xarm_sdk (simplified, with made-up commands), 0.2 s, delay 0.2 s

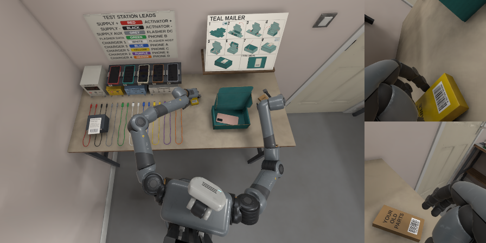R 749 -356 948, 22 16 -96, 63 -78 2, 82, tips 17 -3 124, 28 96 125, 6 96 125, -17 96 121. L 743 156 840, 31 10 -95, -54 83 -8, 45, tips 17 -4 123, 27 -87 125, 6 -44 75, -13 -40 66. Base. Camera 67 38 1940, 39 13 -91, 23 -97 -3
right.set_servo_cartesian([749.5, -355.6, 947.7, 179.0, -15.8, 39.3])
right.set_gripper_position(725)
right.move_thumb(16.7, -2.6, 123.9)
right.move_index(28.1, 95.9, 124.6)
right.move_middle(5.6, 95.8, 124.5)
right.move_ring(-17.0, 95.9, 121.0)
left.set_servo_cartesian([742.8, 156.4, 840.0, -174.9, 18.2, -145.3])
left.set_gripper_position(396)
left.move_thumb(16.9, -4.1, 123.5)
left.move_index(27.2, -86.9, 124.8)
left.move_middle(5.6, -43.6, 75.0)
left.move_ring(-13.1, -40.3, 66.3)
base.move(0.0, 0.0, 0.0)

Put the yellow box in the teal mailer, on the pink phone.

right.set_servo_cartesian([749.4, -355.5, 947.6, 179.0, -15.8, 39.3])
right.set_gripper_position(722)
right.move_thumb(16.8, -2.5, 124.0)
right.move_index(28.3, 95.3, 124.6)
right.move_middle(5.6, 95.9, 124.5)
right.move_ring(-17.3, 96.1, 121.0)
left.set_servo_cartesian([742.7, 157.2, 839.5, -174.9, 18.2, -145.3])
left.set_gripper_position(301)
left.move_thumb(16.8, -11.0, 123.5)
left.move_index(26.4, -78.0, 124.8)
left.move_middle(5.6, -43.3, 74.3)
left.move_ring(-13.2, -40.3, 66.4)
